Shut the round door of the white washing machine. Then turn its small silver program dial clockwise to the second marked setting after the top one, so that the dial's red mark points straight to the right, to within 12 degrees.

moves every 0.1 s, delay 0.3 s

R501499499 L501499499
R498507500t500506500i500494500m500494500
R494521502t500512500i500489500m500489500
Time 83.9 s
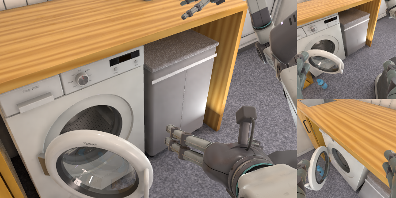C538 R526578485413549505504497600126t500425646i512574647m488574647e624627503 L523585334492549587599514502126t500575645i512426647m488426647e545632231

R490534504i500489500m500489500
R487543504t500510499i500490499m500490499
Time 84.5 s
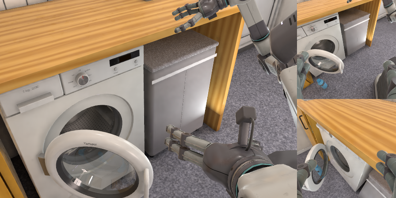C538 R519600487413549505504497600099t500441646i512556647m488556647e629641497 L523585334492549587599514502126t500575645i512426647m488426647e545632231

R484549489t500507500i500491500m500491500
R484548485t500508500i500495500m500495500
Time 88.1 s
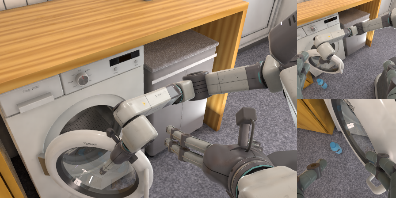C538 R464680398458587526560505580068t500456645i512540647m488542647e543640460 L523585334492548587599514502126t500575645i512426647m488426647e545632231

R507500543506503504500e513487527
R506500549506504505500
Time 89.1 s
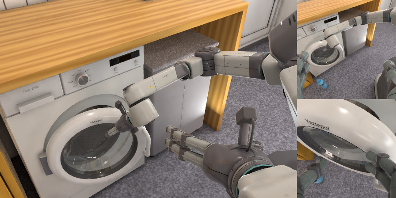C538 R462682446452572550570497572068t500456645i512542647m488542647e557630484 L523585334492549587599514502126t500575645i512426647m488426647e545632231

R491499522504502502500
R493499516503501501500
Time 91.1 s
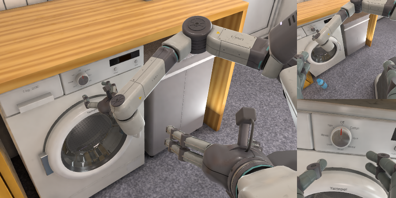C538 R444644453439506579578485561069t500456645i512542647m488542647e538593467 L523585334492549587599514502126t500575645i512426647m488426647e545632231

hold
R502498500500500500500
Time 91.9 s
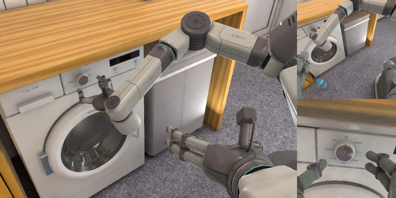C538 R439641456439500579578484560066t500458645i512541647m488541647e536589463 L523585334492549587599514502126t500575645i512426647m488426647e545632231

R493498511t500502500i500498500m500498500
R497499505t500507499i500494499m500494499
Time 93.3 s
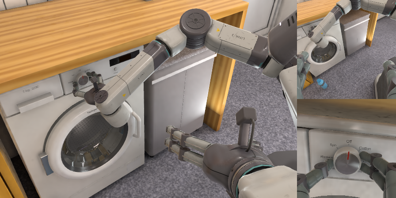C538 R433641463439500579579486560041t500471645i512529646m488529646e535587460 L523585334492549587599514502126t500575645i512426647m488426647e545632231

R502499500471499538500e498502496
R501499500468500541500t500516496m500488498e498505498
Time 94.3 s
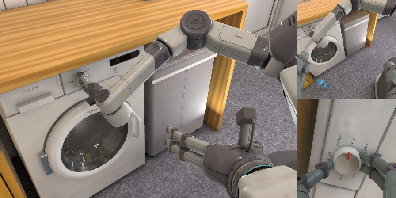C538 R433640463439500579519597515041t500471645i512529646m488529646e535588462 L523585334492549587599514502126t500575645i512426647m488426647e545632231

R506499493t500499500i500503500m500502500
R513498485t500499500i500503500m500503500
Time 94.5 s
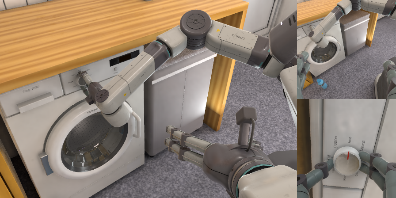C538 R433640463439500579512599510043t500470646i512529647m488529647e535588462 L523585334492549587599514502126t500575645i512426647m488426647e545632231

R519498477t500494499i500506500m500506500e496495490
R526498468t500489500i500511500m500511500e494488482
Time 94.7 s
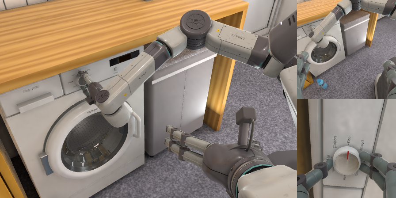C538 R434641462439500579512599510045t500468646i512530647m488530647e535588461 L523585334492549587599513502126t500575645i512426647m488426647e545632231

R530498462t500484500i500516500m500516500e493489479
R529498463t500482500i500518500m500518500e493492479
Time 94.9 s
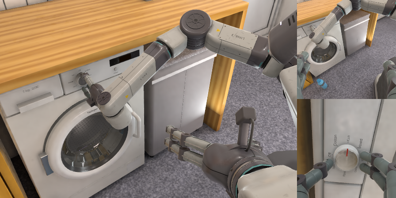C538 R437641458439500579512599510047t500468646i512532647m488532647e535586460 L523585334492549587599514502126t500575645i512426647m488426647e545632231

R526499469t500481500i500519500m500519500e493492477
R518499479t500483500i500519500m500519500e495494482
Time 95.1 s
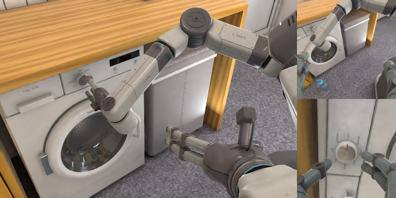C538 R444641448438500579512599510065t500459646i512540647m488540647e534583456 L523585334492549587599514502126t500575645i512426647m488426647e545632231

R512498487t500481500i500518500m500515500
R506499494t500485500i500513500m500512500
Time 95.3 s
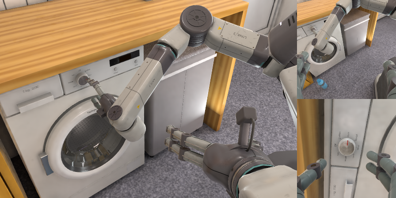C538 R448641442439500579512599510081t500450646i512549647m488549647e533580452 L523585334492548587599514502126t500575645i512426647m488426647e545632231

Rt500491500i500511499m500510499
R501499501t500495500m500508500
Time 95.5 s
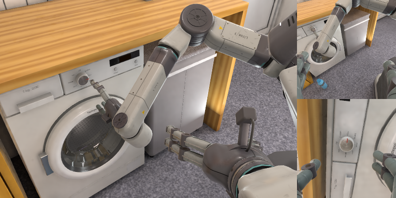C538 R452640438439499579512599510104t500440646i512560647m488560647e533579450 L523585334492548587599514502126t500575645i512426647m488426647e545632231

Rt500496500m500505500
Rt500498499
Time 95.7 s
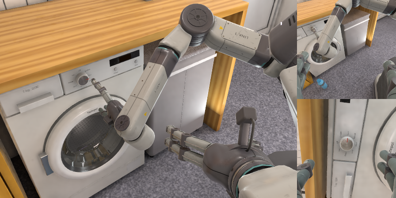C538 R452641437439500579512599510122t500429646i512570647m488567647e532579449 L523585334492549587599514502126t500575645i512426647m488426647e545632231

hold
hold
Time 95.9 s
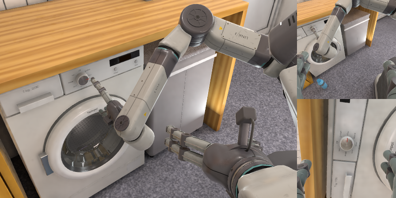C538 R453641437439500579512599510126t500426646i512574646m488574647e532579449 L523585334492548587599514502126t500575645i512426647m488426647e545632231

hold
hold
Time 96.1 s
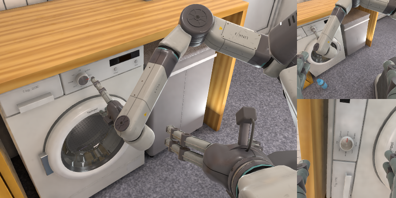C538 R453641437439500579512599510126t500425646i512574646m488574647e532579449 L523585334492548587599514502126t500575645i512426647m488426647e545632231

hold
hold
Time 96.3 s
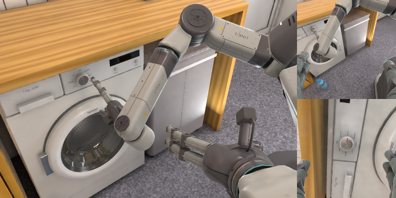C538 R453641437439500579512599510126t500425645i512574646m488574647e532579449 L523585334492548587599514502126t500575645i512426647m488426647e545632231

hold
hold
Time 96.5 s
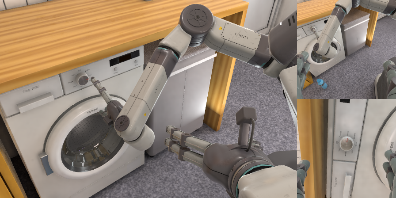C538 R453641437439500579512599510126t500425645i512574646m488574647e532579449 L523585334492549587599514502126t500575645i512426647m488426647e545632231

hold
hold
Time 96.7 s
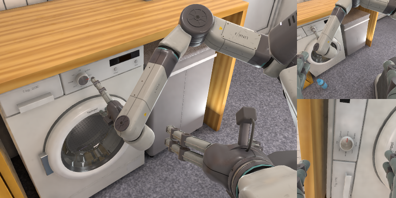C538 R453641437439500579512599510126t500425645i512574646m488574647e532579449 L523585334492549587599514502126t500575645i512426647m488426647e545632231

hold
hold
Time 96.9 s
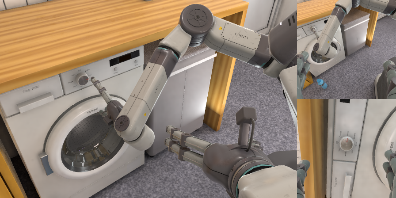C538 R453641437439500579512599510126t500425645i512574646m488574647e532579449 L523585334492549587599514502126t500575645i512426647m488426647e545632231

done
